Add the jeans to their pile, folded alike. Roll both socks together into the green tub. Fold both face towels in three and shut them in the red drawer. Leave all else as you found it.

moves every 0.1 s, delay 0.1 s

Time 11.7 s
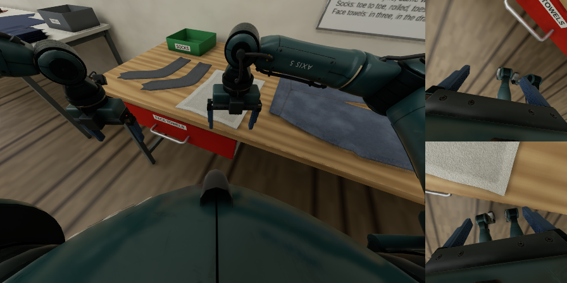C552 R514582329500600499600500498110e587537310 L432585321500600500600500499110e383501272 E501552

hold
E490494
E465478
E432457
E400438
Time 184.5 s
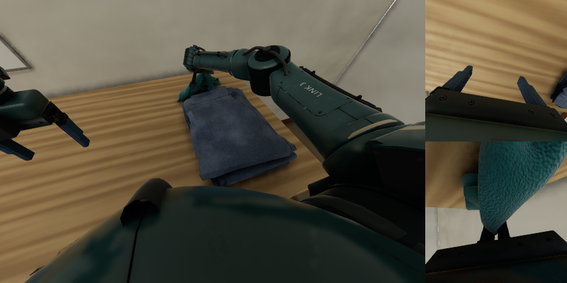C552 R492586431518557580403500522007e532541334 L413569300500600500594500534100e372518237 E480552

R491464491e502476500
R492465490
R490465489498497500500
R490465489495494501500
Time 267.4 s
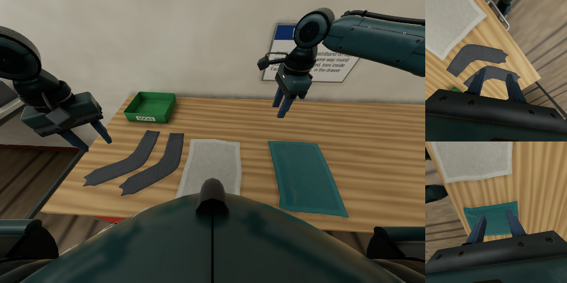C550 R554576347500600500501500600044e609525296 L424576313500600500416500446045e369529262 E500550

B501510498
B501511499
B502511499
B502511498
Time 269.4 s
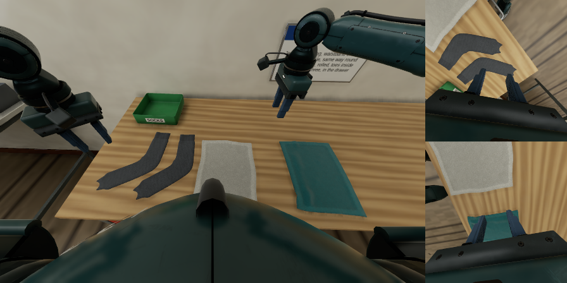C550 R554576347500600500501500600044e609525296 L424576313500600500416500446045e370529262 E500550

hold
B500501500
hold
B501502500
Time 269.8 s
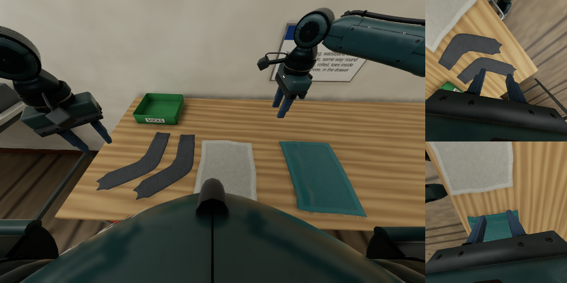C550 R554576347500600500501500600044e609525296 L424576313500600500416500446045e370529262 E500550

hold
B500502499
B500502499
B500503500
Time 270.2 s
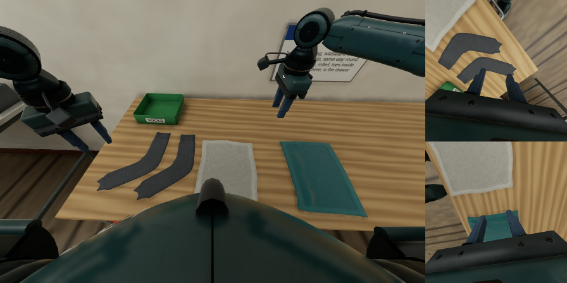C550 R554576347500600500501500600044e609524296 L424576313500600500416500446045e370529262 E500550

B500503500
B500504500
B501504499
B501504499
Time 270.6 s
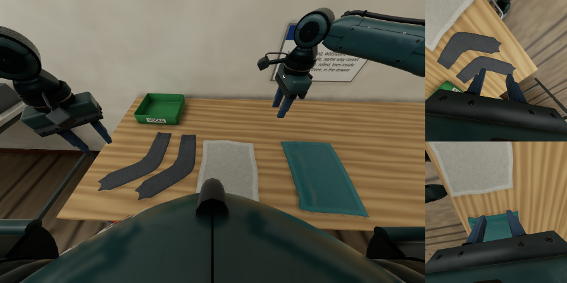C550 R554576347500600500501500600044e609525296 L424576313500600500416500446045e370529262 E500550

B501504499
B500504500
B500504500
B500505499
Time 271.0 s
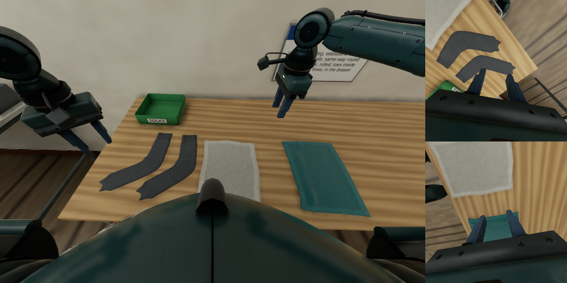C550 R554576347500600500501500600044e609525296 L424576313500600500416500446045e370529262 E500550

B501505499
B501505499
B501505499
hold
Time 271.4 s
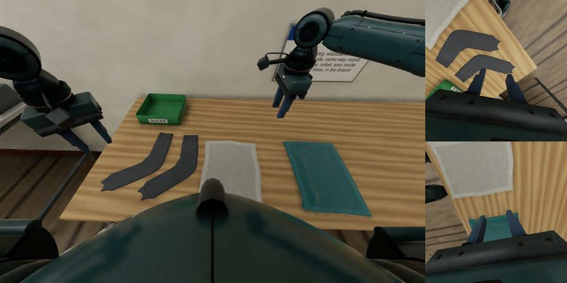C550 R554576347500600500501500600044e609525296 L424576313500600500416500446045e370529262 E500550

hold
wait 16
B500499500
B500497501
B500501500
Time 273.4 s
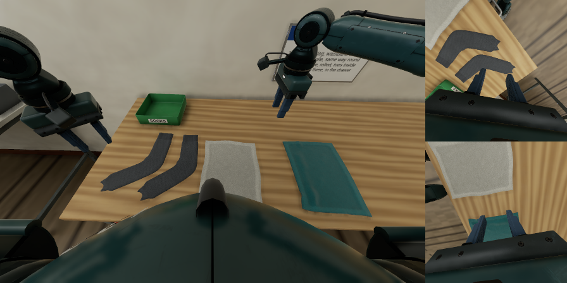C550 R554576347500600500501500600044e609525296 L424576313500600500416500446045e370530262 E500550

hold
E486494
hold
hold
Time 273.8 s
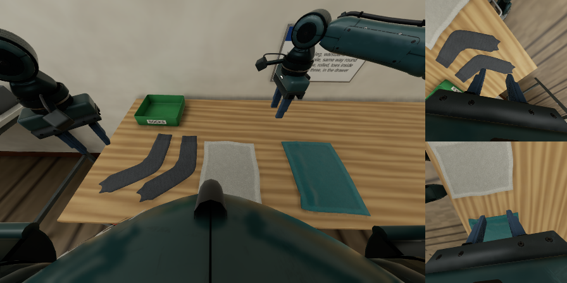C549 R550576349500600500497500600044e607525299 L421576310500600500418500443045e369530257 E498549

hold
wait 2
E508498
E529495
E560489
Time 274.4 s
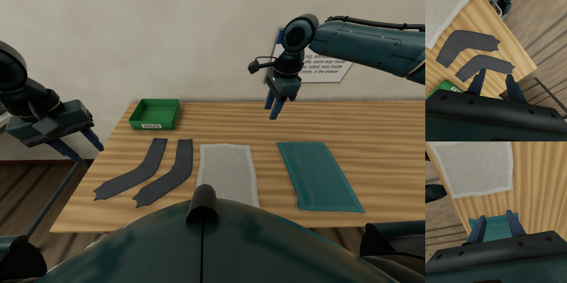C548 R549576349500600500496500600044e606525300 L420577309500600500418500443045e369530256 E497549

E593483
E621477
E641473
E652471
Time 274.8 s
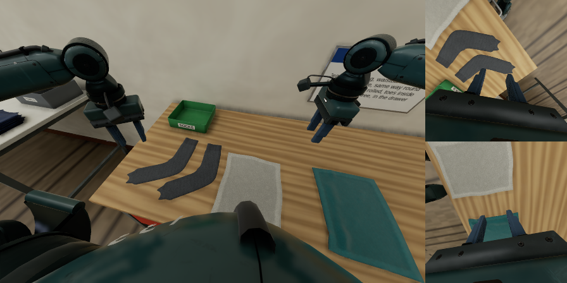C545 R584577327500600500529500596044e622526262 L449578331500600500404500472045e383531297 E516545

E651471
E639474
E616478
E584484
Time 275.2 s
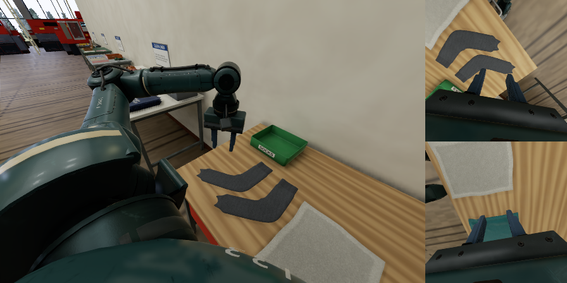C537 R625580250500600500584500554044e612528175 L525580339500600500409500541045e452533357 E557537

E549491
hold
hold
hold
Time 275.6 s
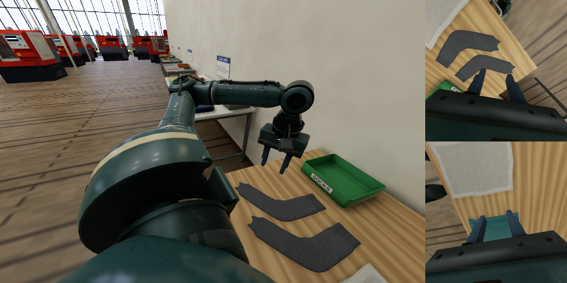C535 R625581222500600500594500535044e597529152 L548581331500600500420500560045e481534364 E569535

hold
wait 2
E498500
E483504
E457510
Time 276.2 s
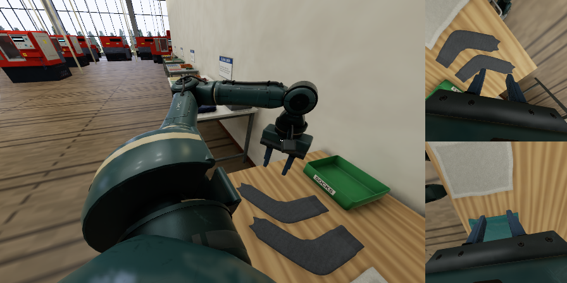C535 R625581221500600500594500534044e596529151 L548581331500600500420500560045e481534364 E570535

E423517
E392524
E367530
E351534
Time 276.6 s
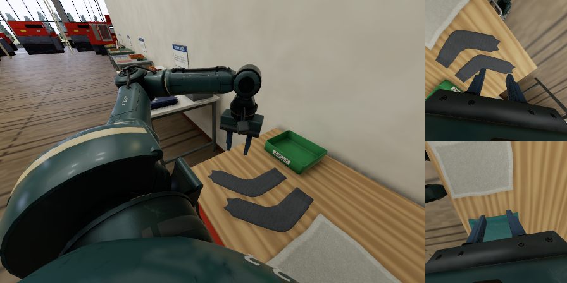C539 R622579263500600500578500563044e617528187 L513579342500600500405500531045e439533351 E551539

E346535
E351534
E367530
E393524
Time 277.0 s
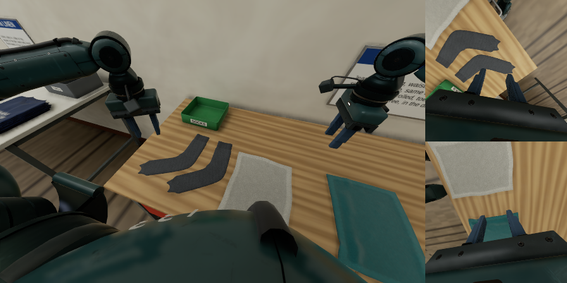C548 R579577331500600500524500597044e621525268 L445577329500600500405500468045e380530292 E514548

E427517
hold
hold
hold
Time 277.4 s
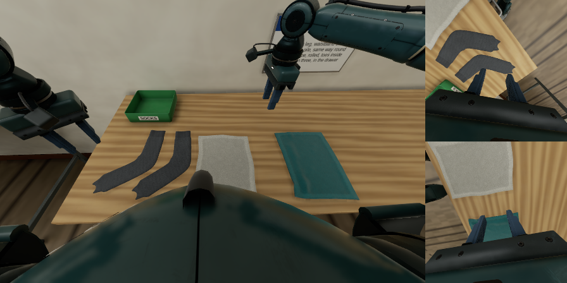C552 R545576351500600500493500600044e604524304 L418576308500600500420500440045e368529253 E496552

hold
hold
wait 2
B497502501
B487508504
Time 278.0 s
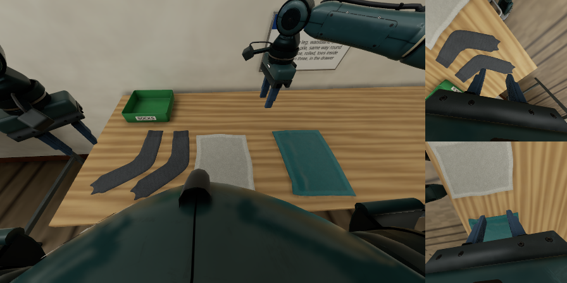C552 R544576352500600500492500600044e603524305 L417576307500600500420500439045e368529251 E495552

B474515508
B467520511
B469520510
B479513507
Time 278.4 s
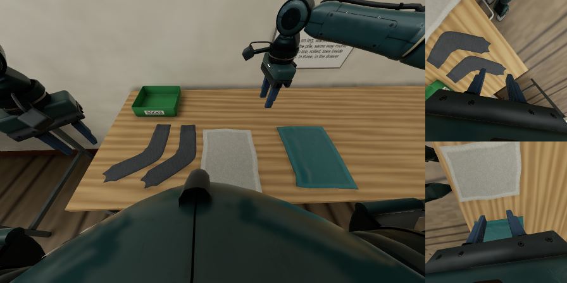C552 R544575352500600500492500600044e605524307 L417576307500600500421500439045e369529254 E495552

B493505503
B501504504
B503509508
B503516513
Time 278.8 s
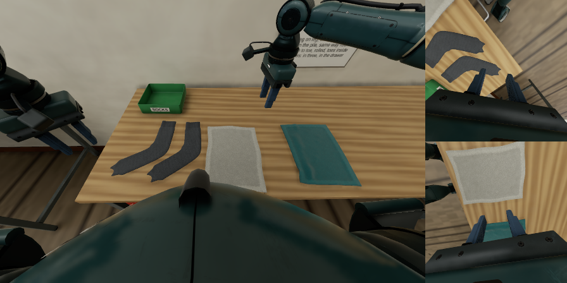C552 R544576352500600500492500600044e603524304 L417575307500600500420500439045e367529251 E495552

B502522518
B502527522
B502530525
B502532527
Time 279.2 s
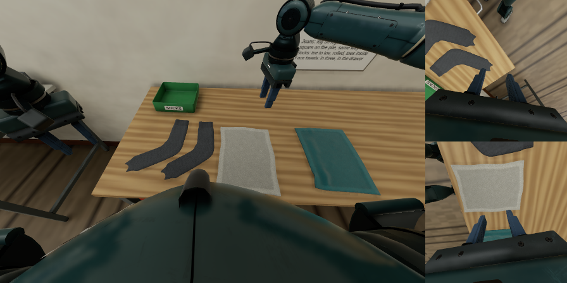C552 R544576352500600500492500600044e603524305 L417576307500600500421500439045e367529251 E495552

B502534528
B503534528
B503533527
B502531526
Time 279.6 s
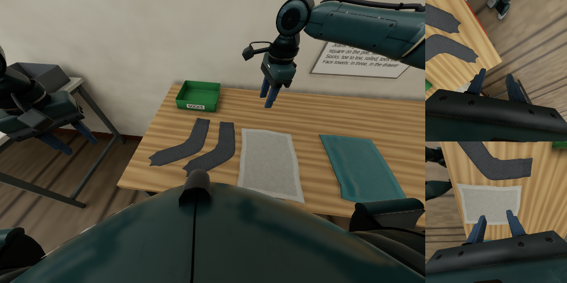C552 R544576352500600500492500600044e603524305 L417576307500600500420500439045e368529251 E495552

B502528524
B502524520
B502519516
B501514512
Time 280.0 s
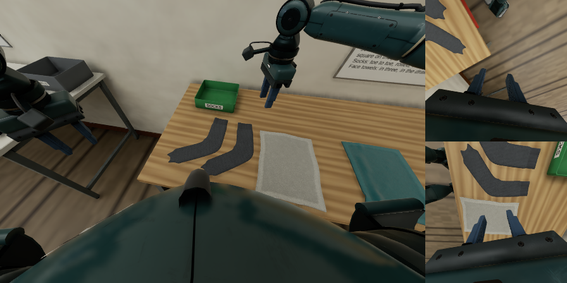C552 R544575352500600500492500600044e605524304 L417576307500600500420500439045e369529252 E495552

B501508507
hold
hold
hold
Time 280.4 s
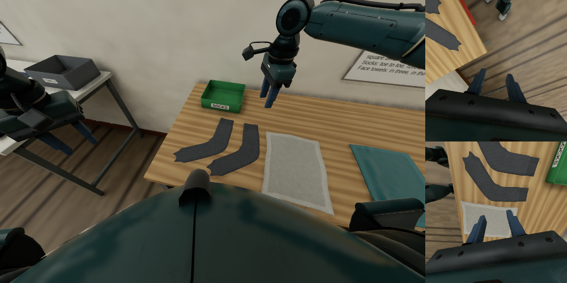C552 R544575352500600500492500600044e603524305 L417576307500600500420500439045e368529251 E495552

hold
hold
R500501500 L500501500
R500505500e500505500 L500505500e500505500
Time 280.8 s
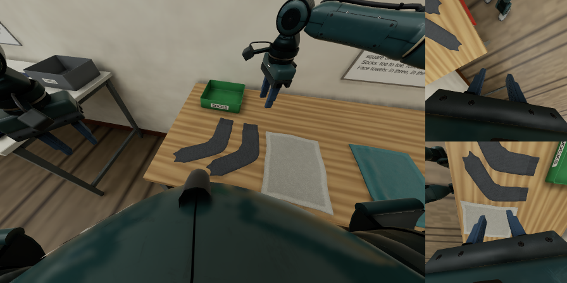C552 R544576352500600500492500600044e603524305 L417576307500600500420500439045e368529251 E495552

R500512500e500512500 L500511500e500512500
R500518500e500518500 L500518500e500519500
R500523500e500522500 L500524500e500521500
R500527500e500524500 L500527500e500523500
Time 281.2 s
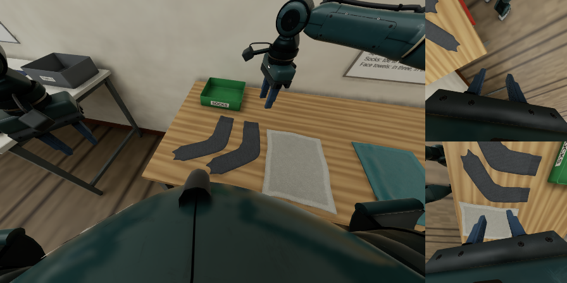C552 R544576352500600500492500600044e603523305 L417576307500600500420500439045e368528251 E495552

R500526500e500524500 L500525500e500523500
R500522500e500523500 L500522500e500523500
R500522500e500523500 L500522500e500523500
R500522500e500522500 L500522500e500523500
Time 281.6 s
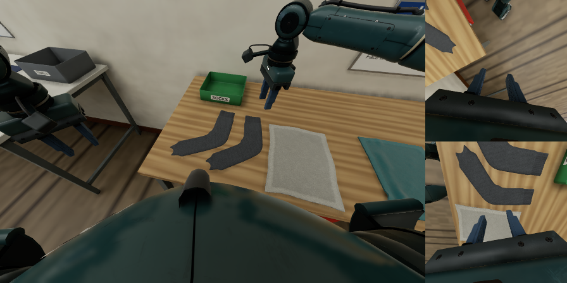C552 R544577352500600500492500600044e603523305 L417577307500600500420500439045e368528251 E495552

R500523500e500522500 L500523500e500523500
R500522500e500522500 L500523500e500522500
R500521500e500522500 L500522500e500522500
R500520500e500522500 L500520500e500521500
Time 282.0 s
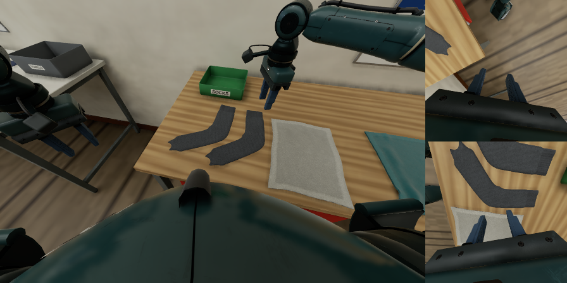C552 R544577352500600500492500600044e603523305 L417578307500600500421500439045e368528251 E495552

R500517500e500520500 L500516500e500520500
R500510500e500513500 L500510500e501514500
R500503500
hold
